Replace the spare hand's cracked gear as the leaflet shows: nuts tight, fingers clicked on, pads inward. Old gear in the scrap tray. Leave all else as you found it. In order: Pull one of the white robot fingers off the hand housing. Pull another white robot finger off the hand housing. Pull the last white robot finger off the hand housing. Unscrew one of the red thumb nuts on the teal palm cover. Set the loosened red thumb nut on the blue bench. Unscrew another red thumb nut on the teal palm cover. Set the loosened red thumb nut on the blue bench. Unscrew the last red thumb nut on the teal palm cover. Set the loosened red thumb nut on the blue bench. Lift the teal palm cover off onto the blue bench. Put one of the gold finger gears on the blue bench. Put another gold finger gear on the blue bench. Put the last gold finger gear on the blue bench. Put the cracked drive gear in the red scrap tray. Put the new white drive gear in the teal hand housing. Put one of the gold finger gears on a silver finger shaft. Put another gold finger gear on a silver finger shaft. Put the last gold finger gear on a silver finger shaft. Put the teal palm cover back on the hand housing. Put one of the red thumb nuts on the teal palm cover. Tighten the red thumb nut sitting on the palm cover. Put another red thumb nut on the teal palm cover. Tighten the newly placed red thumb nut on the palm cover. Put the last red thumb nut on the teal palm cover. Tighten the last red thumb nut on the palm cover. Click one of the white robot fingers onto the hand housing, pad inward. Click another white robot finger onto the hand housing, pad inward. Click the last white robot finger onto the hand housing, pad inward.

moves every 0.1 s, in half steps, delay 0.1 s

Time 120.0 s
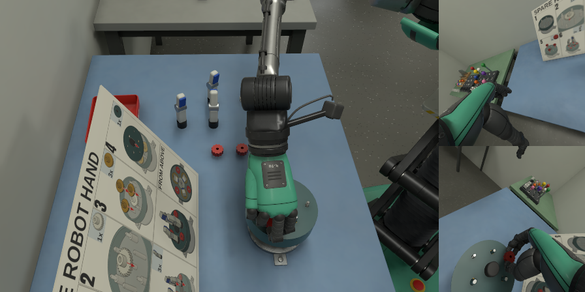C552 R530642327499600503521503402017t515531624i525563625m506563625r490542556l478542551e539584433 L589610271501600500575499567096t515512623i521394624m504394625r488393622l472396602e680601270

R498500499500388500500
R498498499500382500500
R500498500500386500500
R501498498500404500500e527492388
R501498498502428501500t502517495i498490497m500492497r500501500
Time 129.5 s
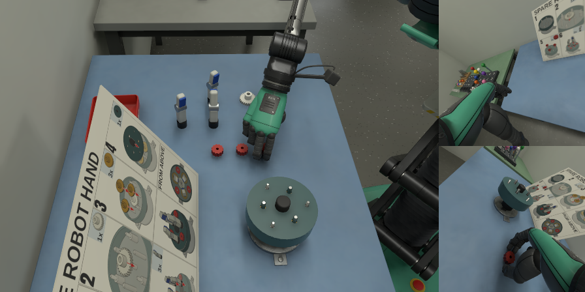C552 R533665384498600501462501407031t515523625i524569625m506570625r490540565l479539558e569593484 L589610271501600500575499567096t515512623i521394624m504394625r488393622l472396602e680601270

Rr500500501
Rl500500501
hold
hold
R499498502
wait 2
R500484500
R500466500i500501500
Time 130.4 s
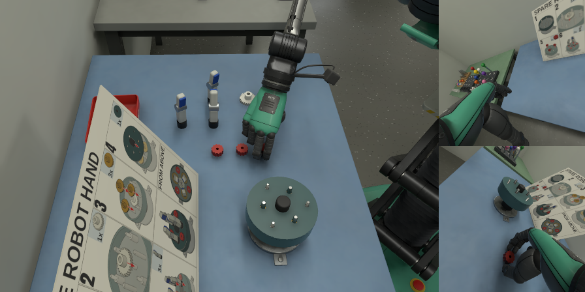C552 R533664385498600501462501407031t515523625i524569625m506570625r490540566l478539559e569593484 L589610271501600500575499567096t515512623i521394624m504394625r488393622l472396602e680601270

R500440496500502500500
R501420491500506500500
R502408473500518500500
R503406451500532500500
R504422423501552498500
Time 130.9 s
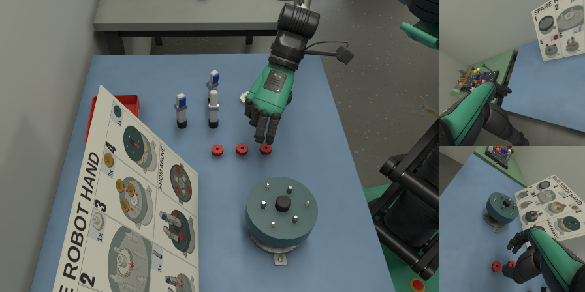C552 R533645381498600501453500412032t515523625i524570625m506570625r490540566l478539559e569593485 L589610271501600500575499567096t515512623i521394624m504394625r488393622l472396602e680601270

R504446403501566498500
R505468389500576500500e391480354
R506486383500580500500
R505494385502578501500
R506502392502572501500
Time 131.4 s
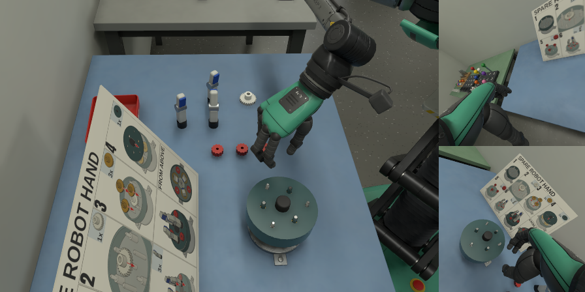C552 R533633356499600501412499452032t515523625i524570625m506570625r490540566l478539559e545589454 L589610271501600500575499567096t515512623i521394624m504394625r488393622l472396602e680601270

R505510417499556502500
R505516445499538502500
R504510474499520502500
R502504492
R501500498500500500500
